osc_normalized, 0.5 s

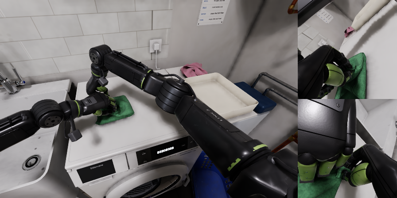R 609 33 907, 18 -32 -93, 8 95 -32, 2, tips 15 41 122, 21 58 125, 4 59 124, -12 55 122, -28 57 109. L 511 14 907, 34 -33 -88, -29 85 -43, 0, tips 16 -44 121, 21 -58 124, 4 -57 124, -12 -56 122, -27 -58 109. Base. Head -18 42. Camera 103 -24 1317, 71 -23 -67, -31 -95 0

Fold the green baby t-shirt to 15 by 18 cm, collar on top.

[-0.003, -0.009, -0.002, 0.000, 0.000, 0.000, 1.00, 0.000, 0.000, 0.000, 0.000, 0.000, 0.000, 0.000, 0.000, 0.000, 0.000, 0.000, 0.000, 0.000, 0.000, 0.000, 0.002, -0.012, -0.001, 0.000, 0.000, 0.000, 0.99, 0.000, 0.000, 0.000, 0.000, 0.000, 0.000, 0.000, 0.000, 0.000, 0.000, 0.000, 0.000, 0.000, 0.000, 0.000, 0.000, 0.000, 0.000, 0.000, 0.000]
